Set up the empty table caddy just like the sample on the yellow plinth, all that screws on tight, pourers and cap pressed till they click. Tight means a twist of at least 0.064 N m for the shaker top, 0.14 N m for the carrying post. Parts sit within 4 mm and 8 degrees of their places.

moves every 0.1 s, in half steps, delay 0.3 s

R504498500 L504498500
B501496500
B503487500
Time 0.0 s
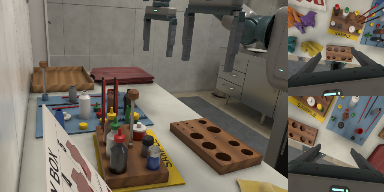C520 R517545505500600500438500579128e547466584 L544536417500600500439500579128e606490364

B506474501
B510462501
B512453501
L496500504 B513447500
B514444501
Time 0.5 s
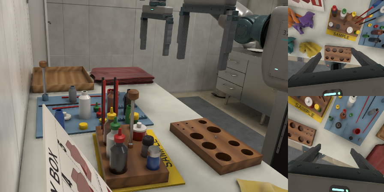C520 R510545511500600500438500579128e538466591 L537536423500600500438500579128e598490370

B515444502
B514448501
B512455501
B509464500
B505476500
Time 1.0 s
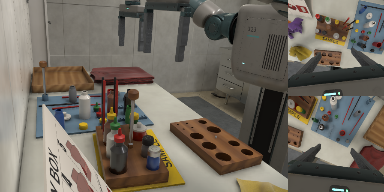C520 R485546529500600500438501578128e514466609 L511536442501600500438501579128e575490388

B502489500
hold
hold
hold
hold
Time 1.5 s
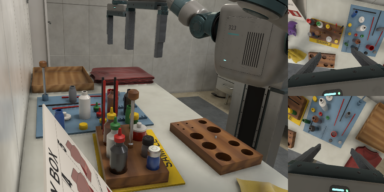C520 R477545536500600500438500578128e505466615 L503536448501600500438500579128e567490395

hold
hold
hold
hold
hold
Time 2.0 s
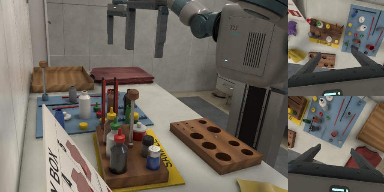C520 R476546536500600500438500578128e505466616 L503536449501600500438500579128e566490395

R502498500
hold
hold
hold
L508494485e511484493
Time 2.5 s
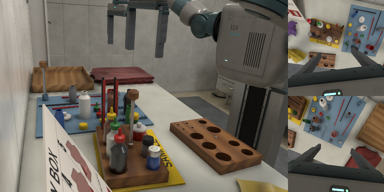C520 R477545536500600500438500578128e505466615 L503536448501600500438500579128e566490395

L514490467e526468481
L526480437e551448462
L537472408e567454446
L547462381e577468433
L552460367e585470432
L553458359e590466436
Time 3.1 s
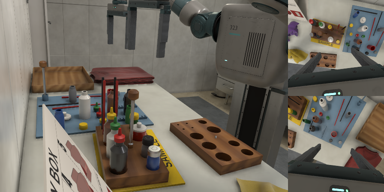C520 R477545536500600500438500578128e505466615 L505534442500600500438500579128e573483390

L555458360500500500500e590472440
L555458360e585480446
L555458360e586474454
L553460357e581474461
L553458357e576478467
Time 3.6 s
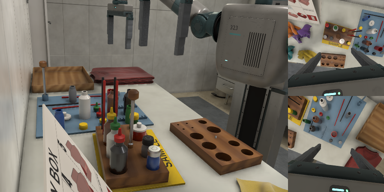C520 R477545536500600500438500578128e505466616 L515527415500600501438499579128e591477376

L553460363e572476474
L549462373e561478481
L540470398e544484487
L529478427
L517486460
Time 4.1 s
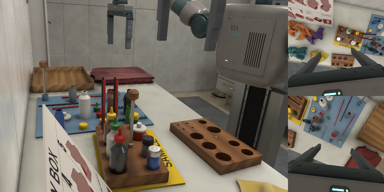C520 R477545536500600500438500578128e505466616 L525519387500600501438499579128e608472369

hold
hold
L504498498
hold
hold
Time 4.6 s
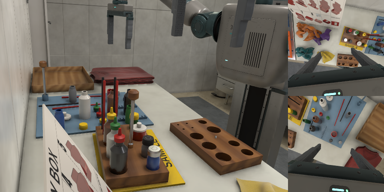C520 R477545536500600500438500578128e505466616 L529515375500600501438500579128e611471368

hold
hold
L506498499
hold
hold
L506498501
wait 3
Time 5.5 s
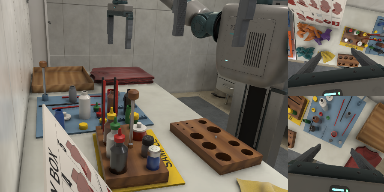C520 R477545536500600500438500578128e505466616 L530515375500600500438500579128e612471368

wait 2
R504498502500502500500
R503498504498502500500
R503498508496504500500
R501498510496506500500e507508513
R501500512494508499500e509508513
R503500512494508499500
R503502512494508499500
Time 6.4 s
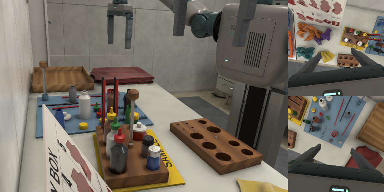C520 R477545537500600498439502580128e506468618 L530515375500600500438500579128e612471368

R503502512492510499500e510520521
R502504514492510497500e509522523
R504504515490512497500e511528527
R505506513488512497500e511530527
R507508511488512497500e511534529
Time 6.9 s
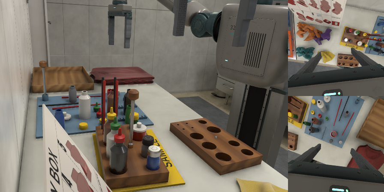C520 R476546539501600493445507583128e509472623 L530515375500600500438500579128e612471368

R507510509486512496500e511538527
R507512505487512494500
R508512503487512494500
R510514499485510492500
R511516493485510492500e501556524
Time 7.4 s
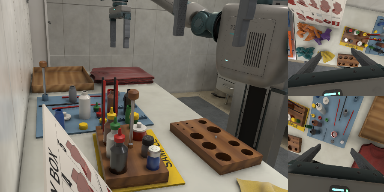C520 R477548542503599484452516586128e511480629 L530515375500600500438500579128e612471368

R512516487483508492500e498560520
R512516481485508492500e492564515
R515516476483506492500e489570511
R516516470483506492500e485570506
R516516466483504492500e482568500
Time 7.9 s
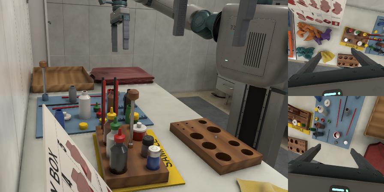C520 R478552540507596472460528587128e512491634 L530515375500600500438500579128e612471368

R517514460485502490500e476570497
R520512454485500490500e471572490
R520510448485498490500e464572482
R521508444485496492500e464564480
R521504440487494492500
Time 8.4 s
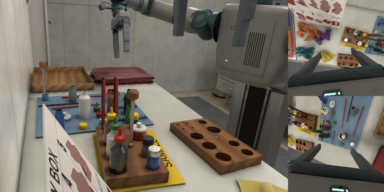C520 R481555533512591461464541584128e509504635 L530515375500600500438500579128e612471368

R522500438487494492500
R520500436489494493500e452550460
R518498434491492493500e451542454 Le496498502
R514496435495492495500e446536447
R508494434497490496500e441530437
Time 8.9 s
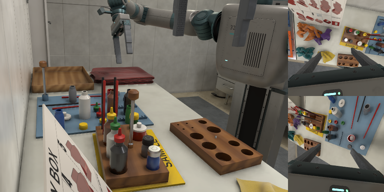C520 R485557521519586453464550579128e502515630 L530515375500600500438500579128e612471368

R500492432500490496500e435524424
R492494435504492498500e437514422
R485494438510492499500e436506416
R481494439512492501500e438496412
R475492443516494504500e440488408
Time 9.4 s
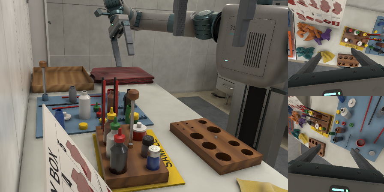C520 R485556508525585453461553576128e491521618 L530515375500600500438500579128e612471368

R472488444517494506500e443480403
R470486446521496509500e447472403
R470482450521496511500e453464402 Le496500500
R469478454523496513500e459456404 Le496502502
R471474458523498513500e466452411
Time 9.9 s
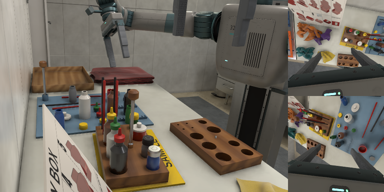C520 R480555496526590464457544579128e479519600 L530515375500600500438500579128e612470368

R470470462522498515500e472448414
R472468466520500515500e478446417
R473466471520500517500e483446423
R475466475520502517500e488444430
R477466477518502516500e492446435
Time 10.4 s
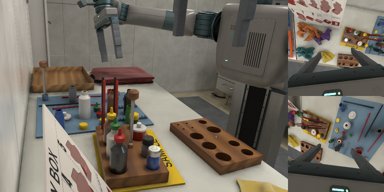C520 R473550487518596479452527584128e473509582 L530515375500600500438500579128e612470368

R478466481516504514500e495450441
R482466484514502514500e498454447
R483468488514502514500e500458452
R485470490513502512500e501462458
R487472492511504511500e502466464
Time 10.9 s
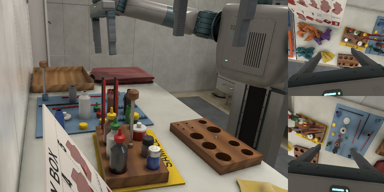C520 R468544483508599492452511587128e471498570 L530515375500600500438500579128e612470368

R491478493e502474470
R495480495505502507500e503480478
R496486498
R500490500503500504500
R500494500
